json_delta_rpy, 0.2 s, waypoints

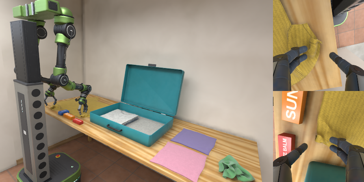R 252 -187 62, 0 0 -100, 94 34 0, 55, tips 0 -36 145, 12 36 147, -12 36 147. L 167 255 62, 0 0 -100, -94 34 0, 55, tips 0 36 145, 12 -36 147, -12 -36 147. Base. Camera -642 -1402 636, 81 54 -23, 57 -82 6

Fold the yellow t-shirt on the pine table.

{"right": {"position": {"x": -2.5, "y": -0.2, "z": -11.2}, "rotation": {"roll": 0.1, "pitch": -0.7, "yaw": 0.0}, "grip": 0.38, "thumb": {"thumb_x": 0.0, "thumb_y": 5.0, "thumb_z": -0.5}, "index": {"index_x": 0.0, "index_y": -4.0, "index_z": -0.5}, "middle": {"middle_x": 0.0, "middle_y": -4.0, "middle_z": -0.5}}, "left": {"position": {"x": -0.6, "y": -0.1, "z": -11.2}, "rotation": {"roll": -0.2, "pitch": -0.5, "yaw": -2.0}, "thumb": {"thumb_x": 0.0, "thumb_y": 0.1, "thumb_z": -0.1}, "index": {"index_x": 0.0, "index_y": 1.0, "index_z": 0.0}, "middle": {"middle_x": 0.0, "middle_y": 1.0, "middle_z": 0.0}}, "base": {"forward": 0.0, "left": 0.1, "turn_left": 0.0}}
